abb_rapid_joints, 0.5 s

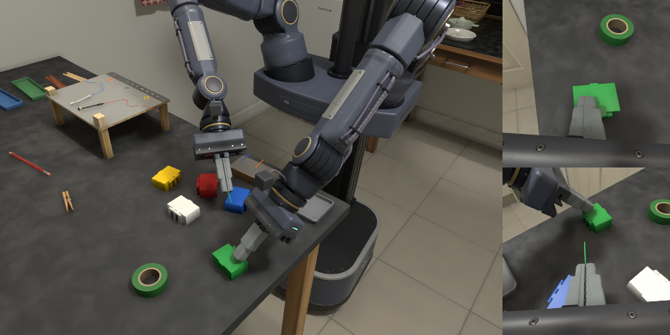R joints 12 62 29 94 19 -5 100, 608 25 68, 52 60 -61, 76 -65 0, 0. L joints 2 61 -2 73 32 8 115, 718 144 41, 62 -29 -73, -42 -91 0, 0. Torso joints 497. Camera 1122 426 603, -67 -44 -59, -57 82 2
T_ROB_R: MoveAbsJ [11.5,61.8,28.7,93.9,19.3,-5.3,100.2], vmax, fine, tool0;
T_ROB_R: g_MoveTo 0.4;
T_ROB_L: MoveAbsJ [2.0,61.3,-1.9,73.3,32.4,8.2,114.8], vmax, fine, tool0;
T_ROB_L: g_MoveTo 0.0;
Set_torso [497.0];

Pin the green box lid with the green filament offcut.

T_ROB_R: MoveAbsJ [7.3,76.1,25.1,57.8,12.7,33.4,91.7], vmax, fine, tool0;
T_ROB_R: g_MoveTo 0.2;
T_ROB_L: MoveAbsJ [2.2,61.6,-1.8,73.3,32.4,8.1,114.7], vmax, fine, tool0;
T_ROB_L: g_MoveTo 0.9;
